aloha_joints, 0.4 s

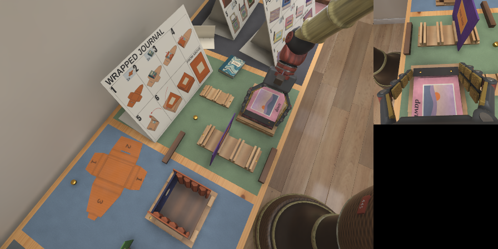R joints 25 58 8 89 38 52 26, 582 -108 51, -7 56 -82, 99 13 1, 117. Torso joints 335. Base. Camera 551 351 747, 29 -34 -89, -79 -61 -3
[0.436, 1.010, 0.134, 1.559, 0.664, 0.901, 0.461, 0.88, 0.335, 0.000, 0.000, 0.000]

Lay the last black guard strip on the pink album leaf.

[0.437, 1.025, 0.137, 1.548, 0.666, 0.896, 0.455, 0.83, 0.335, 0.000, 0.000, 0.000]
